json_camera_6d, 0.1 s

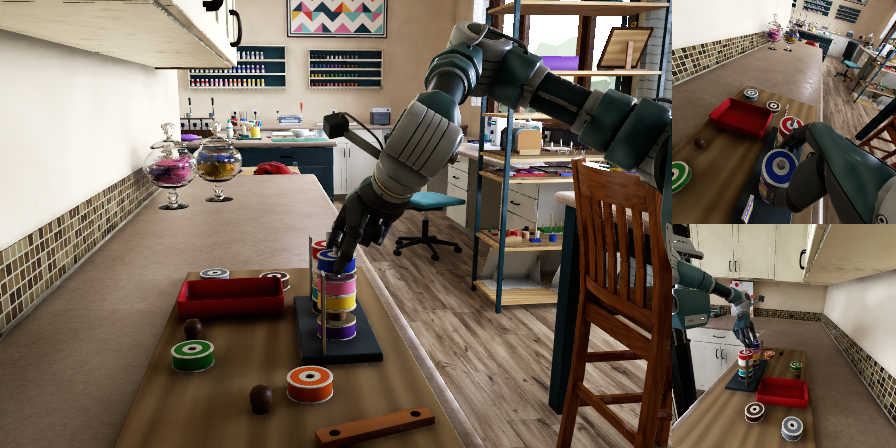R 3 47 818, -40 90 17, -8 -22 97, 50, tips 15 12 124, 23 77 125, 6 77 125, -10 40 62, -21 39 57. Base. Camera 366, 0 -98 -22
{"arm": {"position": [0.003, 0.047, 0.818], "rotation": [-0.913, -0.378, -0.155, -0.076, -0.215, 0.974], "gripper": 0.050, "thumb": [0.015, 0.012, 0.124], "index": [0.023, 0.077, 0.125], "middle": [0.006, 0.077, 0.125], "ring": [-0.010, 0.040, 0.062], "little": [-0.021, 0.039, 0.057]}, "base": [0.000, 0.000, 0.000]}

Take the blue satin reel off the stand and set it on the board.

{"arm": {"position": [0.003, 0.022, 0.812], "rotation": [-0.913, -0.378, -0.154, -0.075, -0.216, 0.974], "gripper": 0.035, "thumb": [0.016, 0.025, 0.123], "index": [0.023, 0.070, 0.124], "middle": [0.006, 0.070, 0.124], "ring": [-0.010, 0.040, 0.061], "little": [-0.021, 0.039, 0.055]}, "base": [0.000, 0.000, 0.000]}
